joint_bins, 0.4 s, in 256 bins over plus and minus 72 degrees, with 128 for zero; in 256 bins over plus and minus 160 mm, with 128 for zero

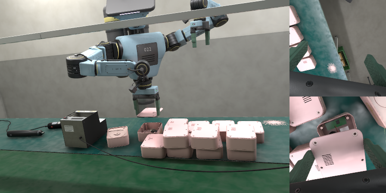R joints 82 47 -92 107 82 -83 -69, 432 -209 128, 1 0 -100, -78 -63 -1, 94. L joints 121 48 -91 114 -62 101 -97, 354 198 395, 0 0 -100, -25 97 0, 110. Torso joints 271. Camera 1368 -677 475, -87 43 -25, 47 88 -11

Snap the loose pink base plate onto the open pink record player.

126 129 127 126 127 130 117 195 128 128 128 128 128 128 128 255 128
